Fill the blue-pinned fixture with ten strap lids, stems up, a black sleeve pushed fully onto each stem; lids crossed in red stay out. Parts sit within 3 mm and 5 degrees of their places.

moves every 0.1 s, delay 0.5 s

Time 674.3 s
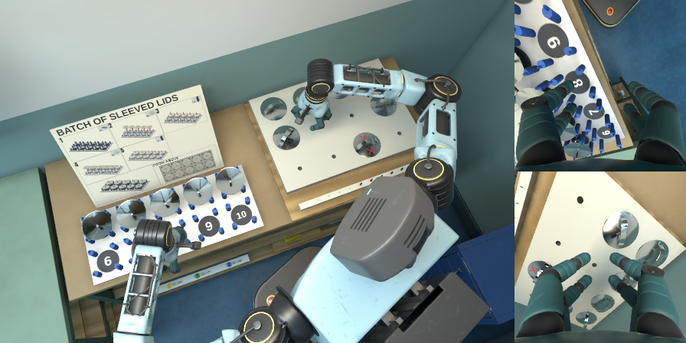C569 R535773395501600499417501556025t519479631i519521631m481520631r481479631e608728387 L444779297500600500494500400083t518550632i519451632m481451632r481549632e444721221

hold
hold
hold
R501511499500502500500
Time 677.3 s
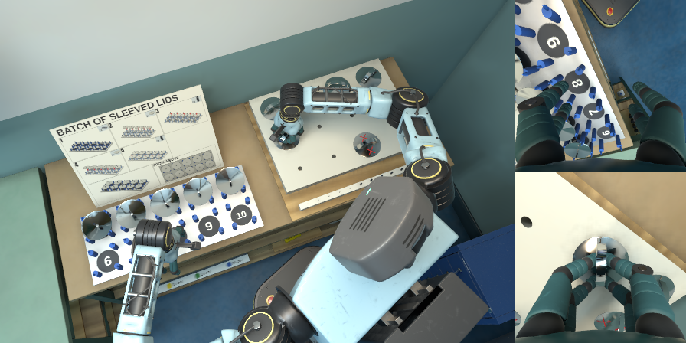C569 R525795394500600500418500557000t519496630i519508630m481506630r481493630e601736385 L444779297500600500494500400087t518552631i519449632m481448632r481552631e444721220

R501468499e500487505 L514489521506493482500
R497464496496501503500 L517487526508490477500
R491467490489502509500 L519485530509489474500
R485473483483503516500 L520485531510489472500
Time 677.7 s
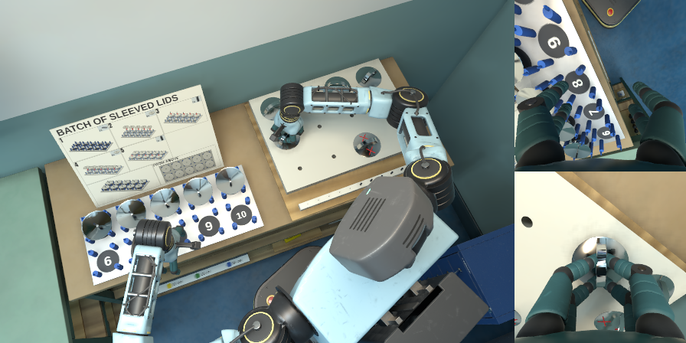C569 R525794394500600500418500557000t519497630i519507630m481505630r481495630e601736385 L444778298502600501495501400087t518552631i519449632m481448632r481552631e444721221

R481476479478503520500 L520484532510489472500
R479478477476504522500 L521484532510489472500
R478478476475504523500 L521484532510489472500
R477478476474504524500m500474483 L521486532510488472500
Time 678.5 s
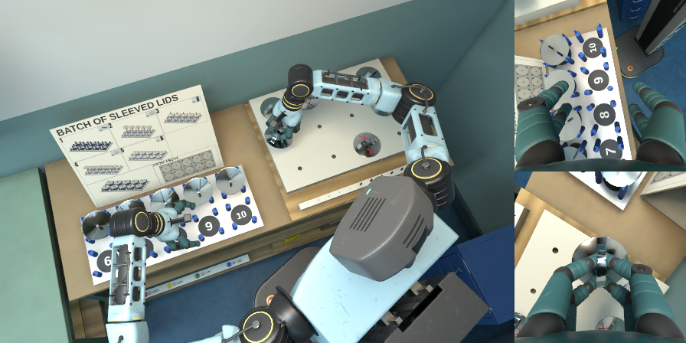C569 R517776385475593473421496562000t519497630i519507630m481505630r481495630e605734385 L456770316550584523520514403088t518552631i519449632m481448632r481552631e442726228

R477479475474505524500 L521486532510488472500
R477479475474505524500e501524486 L521487532510488472500e507521509
R477479475474505524500e498526484 L522486532510488472500
R476481475474505523500 L523488530510488472500
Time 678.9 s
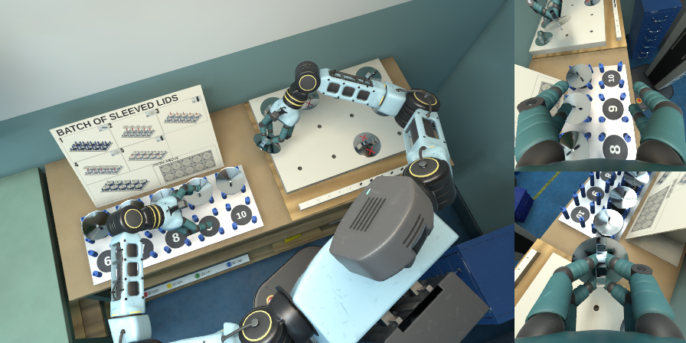C569 R509769377452573451425495566000t518497630i519507630m481505630r481495630e608738383 L463765327568562538537515408088t518552631i519449632m481448632r481552631e443731231

R475483474474504523500 L524490529510488472500
R476488476476504521500 L523493525509490475500
R479492479480504518500 L520496520507491480500
R485496485486503513500 L514498513505494486500
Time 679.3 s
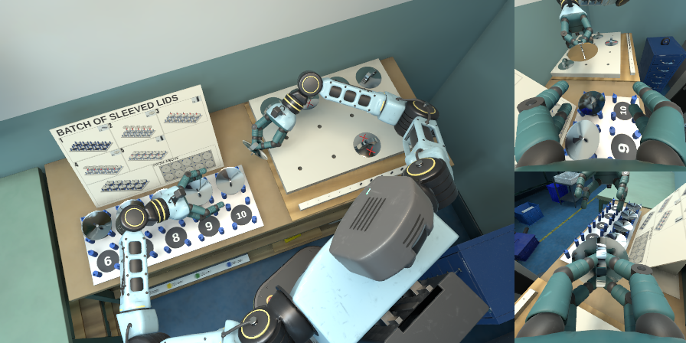C569 R501762369435543437429496571000t518497630i519507630m481505630r481495630e609745379 L470760338578535552552511415088t518552631i519449632m481448632r481552631e445737235

L509499507503496492500
hold
hold
hold
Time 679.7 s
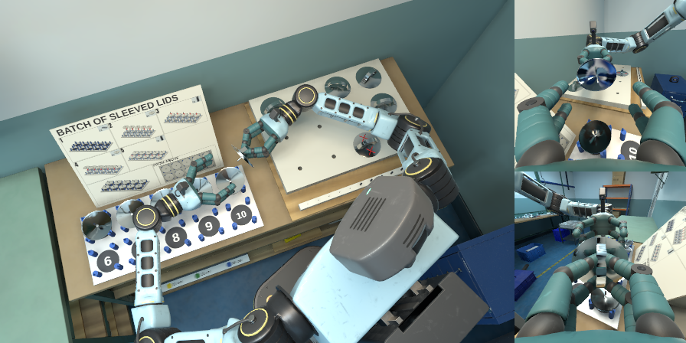C569 R493757361426510433433499574000t518497630i519507630m481505630r481495630e605755371 L477756347577507563563503422088t518552631i519449632m481448632r481552631e450746237

L501500499
hold
hold
L501500498
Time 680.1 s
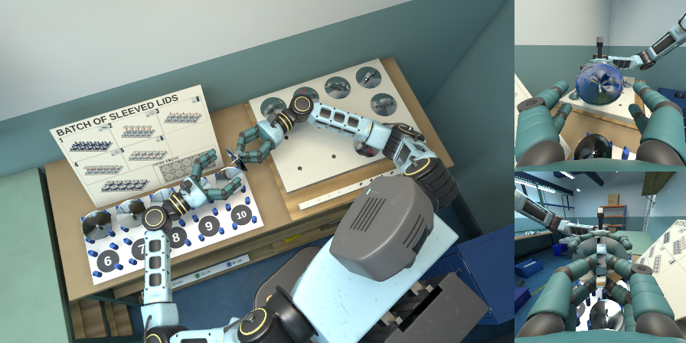C569 R490756359425500434434500575000t518497630i519507630m481505630r481495630e604759368 L479756349575500566566500425088t518552631i519449632m481448632r481552631e452749238

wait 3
L509499506500499497500t500502500i500497500m500497500r500503500
L516500513499497495500e510514509
L522499518499497495500e514519513
L523499519499497496500
L517499514
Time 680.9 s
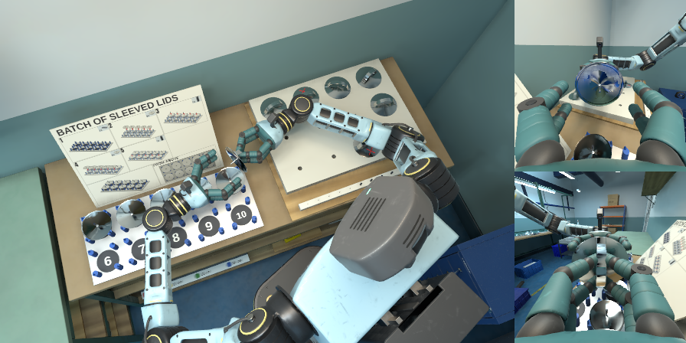C569 R490756359425500434434500575000t518497630i519507630m481505630r481495630e604759368 L479756349575500566566500425088t518552631i519449632m481448632r481552631e452749237

L510499507
L504499502
hold
hold
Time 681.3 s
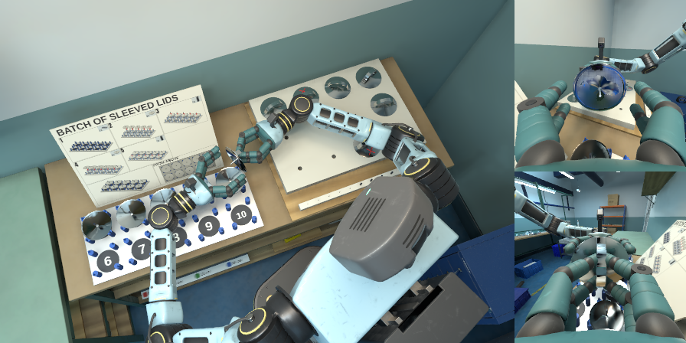C569 R490756359425500434434500575000t518497630i519507630m481505630r481495630e604759368 L483756353574497567567496426092t518554631i519446632m481446632r481554631e455753241

Lt500495500i500503500m500504500r500495500
hold
Lt500495500i500503500r500495500
Lt500495500i500504500m500504500r500495500
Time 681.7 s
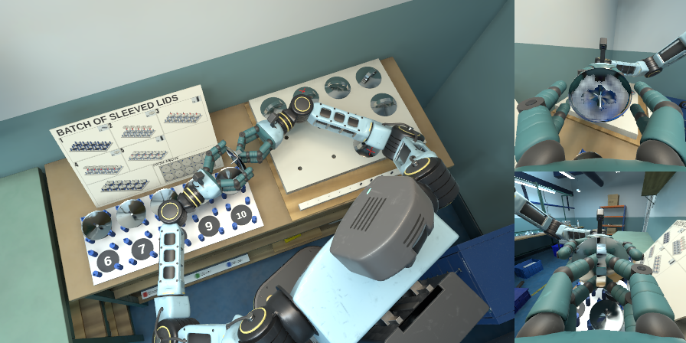C569 R490756359425500434434500575000t518497630i519507630m481505630r481495630e604759368 L486756356573497568568495427092t518554631i519446632m481446632r481554631e456755242

Lt500495500r500495500
Lt500499500i500504500m500504500r500495500
Lt500501500i500504500m500499500r500499500
Lt500498500i500501500m500501500r500498500
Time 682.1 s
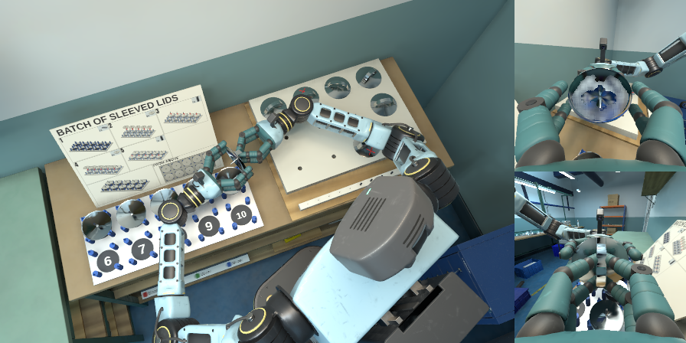C569 R490756359425500434434500575000t518497630i519507630m481505630r481495630e604759368 L487756356573497568568495427086t518550631i519448632m481449632r481551631e456755242

Lt500494500i500505500m500506500r500493500
Lt500490500i500510500m500512500r500486500
Rr500526483 Lt500489500i500514500m500514500r500484500
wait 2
R501500499t500514492i500478487m500480488r500520488
Rt500505498i500492497m500493497r500507497
Rt500499500i500501500m500501500r500499500
Rt500497500i500503500m500503500r500497500
R501499499t500495500i500504500m500504500r500496500
Rt500484500i500514500m500514500r500485500
Rt500484500i500515499m500516500
Rt500489501i500510500m500511501r500491501
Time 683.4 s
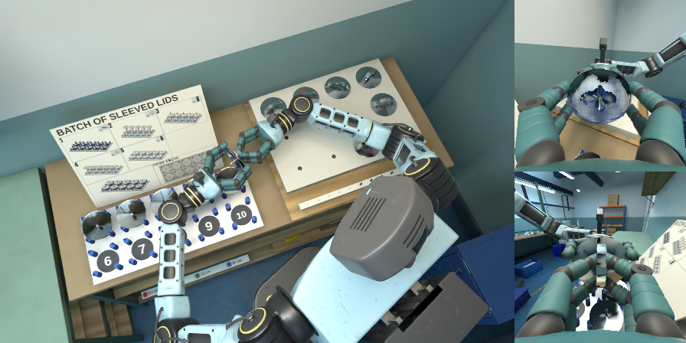C569 R490756359425500434434500575000t518496630i519508631m481506630r481493630e604759368 L487756356573497568568495427077t519545631i519452631m481452631r481545631e456755242

Ri500502500m500504500
Rt500500501
Ri500498500m500499500
R504499502 L499499498
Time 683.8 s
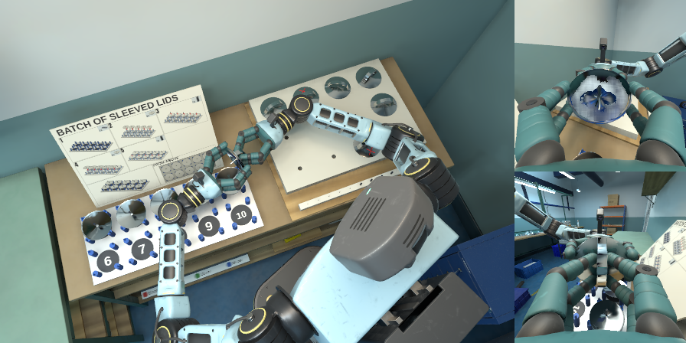C569 R490756359425500434434500575020t518483630i519519631m481517631r481483630e604759368 L486756356573497568568495427077t519545631i519452631m481452631r481545631e456754242

R508499505 L498499496
R514500511 L495500494
R522500516500501499500 L490500490500500502500
R538503524503503492500 L476503482496502508500
R553507530507505484500e550468512 L460507473491504516500
R566510535511507478500e561454514 L447510465487506522500
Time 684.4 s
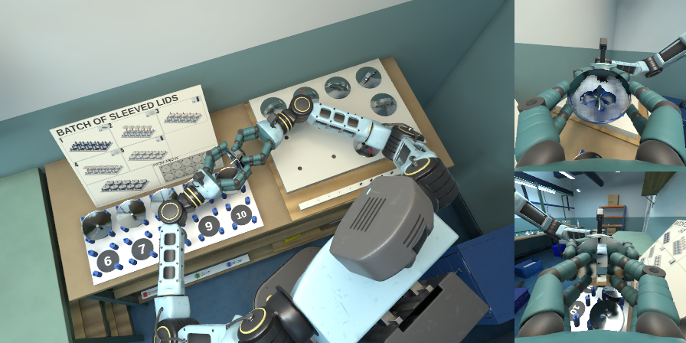C569 R491756360425500434434500575025t518479631i519521631m481521631r481479631e604758368 L486756356573497568568495427077t519545631i519452631m481452631r481545631e456754242

R573512537512507474500e564442512 L440511461485507526500
R576512538513508472500 L436512459484507528500
R577512539513508471500 L435512459483507528500
R577512539513508471500 L434512459483507528500
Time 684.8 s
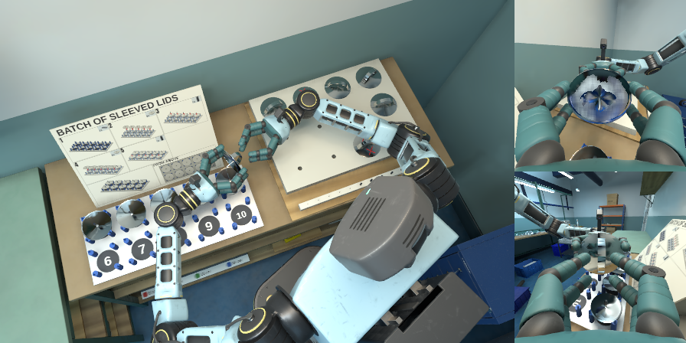C569 R499757366424504436436502577025t518480631i519521631m481521631r481479631e613754370 L482757352574501568568497426077t519545631i519452631m481452631r481545631e453751238

R577512539513508471500 L434513459483507529500
R577512539513508470500 L434512459483507529500e489472502
R577512539513508470500e509410494 L435513458483507529500
R577512539513508470500 L435513458482507529500
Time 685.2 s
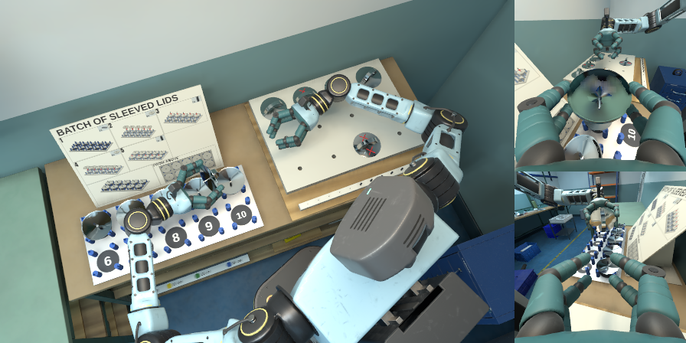C569 R521761378423533445444508583025t518480631i519521631m481521631r481479631e634735373 L463761340574531560562503422077t519545631i519452631m481452631r481545631e446739234

R577512539513508470500 L436513458482507529500
R578512540514508470500 L436513459482507529500
R578513540514508470500 L436513459483507530500
R578514540514509470500e489465495 L436513459483507530500
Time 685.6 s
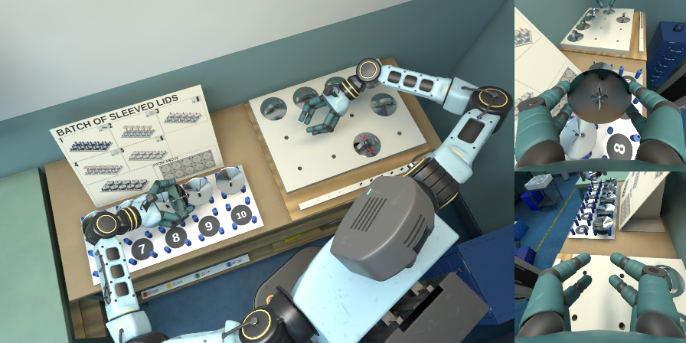C569 R546766391434563459456511589025t518480631i519521631m481521631r481479631e643706372 L442766327563562546555507417077t519545631i519452631m481452631r481545631e443731234

R578514540514509470500e485470499 L437514459483507530500
R577514540513509470500e483475502 L438515460483506529500
R573515539513508471500e481483507 L442518462484506527500
R558521531511507477500e484494510 L456523471488505521500
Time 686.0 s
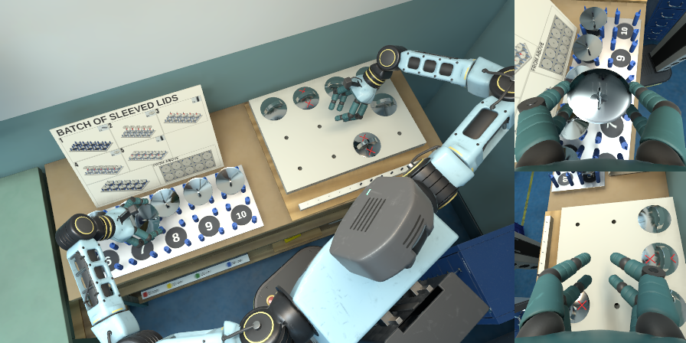C569 R570771404455585475467511594025t518480631i519521631m481521631r481479631e642688368 L421771314543586528546506411077t519545631i519452631m481452631r481545631e441726235

R541525521508504484500e488503512 L472526481492503514500
R523522510 L487521490
R512513504503501495500 L495513495
R505505501
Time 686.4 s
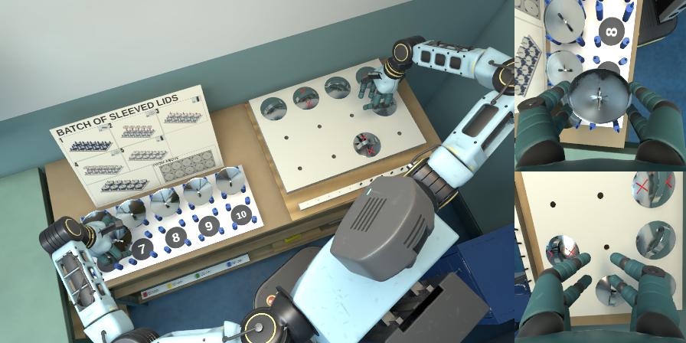C569 R594776418482598491479505598025t518480631i519521631m481521631r481479631e638680368 L401777301516598510538503407077t519545631i519452631m481452631r481545631e440723236

hold
hold
R501500499500500500500
R501503499 L500503499
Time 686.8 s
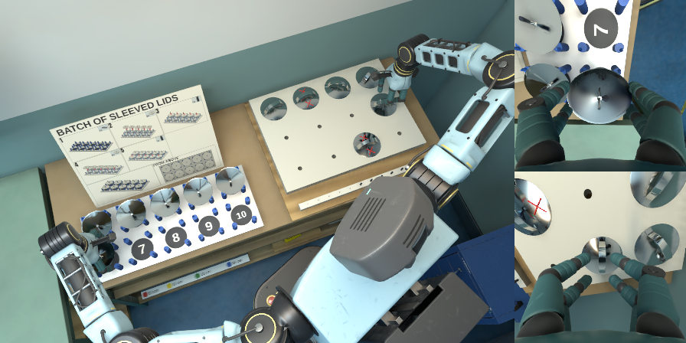C569 R607783425499600499484501599025t518480631i519521631m481521631r481479631e635681371 L391784295501600501534500406077t519545631i519452631m481452631r481545631e441724236

R501508500 L500511499
R501515500 L500519499500501499500
R501522500 L499526499
R501524500 L499526500
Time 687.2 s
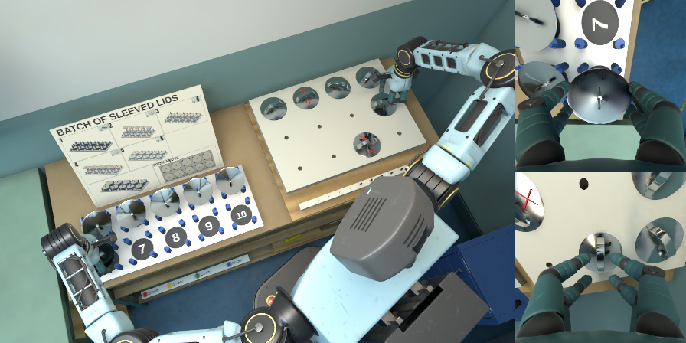C569 R608784425500600500485500599025t518480631i519521631m481521631r481479631e634681371 L391785294500600500534500406077t519545631i519452631m481452631r481545631e441724236

R501522499 L500522499
R501516499 L501514499
hold
hold
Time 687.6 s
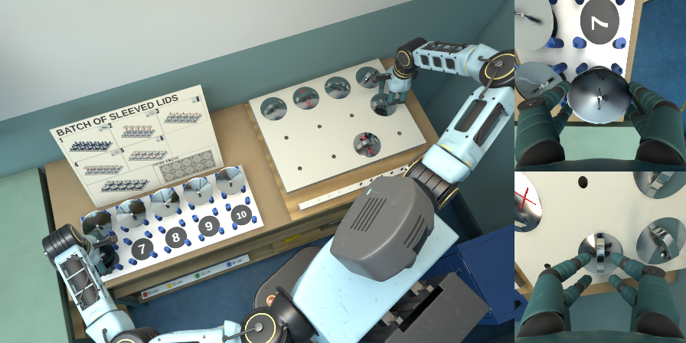C569 R608787425500600500485500599025t518480631i519521631m481521631r481479631e635684373 L391789294501600500534500406077t519545631i519452631m481452631r481545631e441726238

hold
hold
Rt500506500i500496500m500496500r500505500 Lt500493500i501510500m501510500r501490500
Lt500498500i500503500m500503500r500497500
